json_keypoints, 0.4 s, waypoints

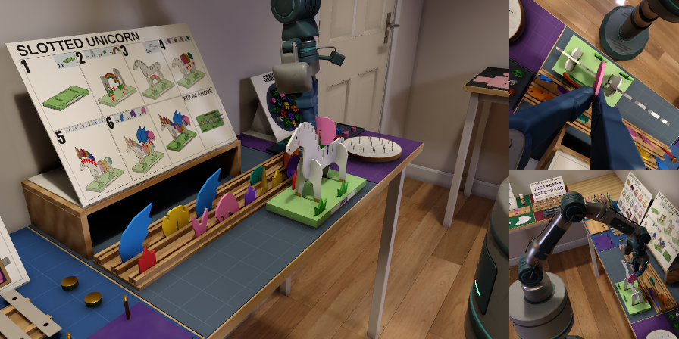R 532 -176 176, -17 0 -99, -13 99 2, 3. Base. Camera 245 666 471, 40 -82 -41, -90 -44 0
{"arm": {"points": [552.5, -176.0, 294.1, 533.8, -187.5, 175.6, 530.8, -164.8, 176.0]}, "base": [0.0, 0.0, 0.000]}

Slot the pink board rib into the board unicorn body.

{"arm": {"points": [545.6, -188.6, 288.5, 523.3, -192.3, 170.2, 526.9, -172.6, 170.6]}, "base": [0.1, -0.1, -0.001]}
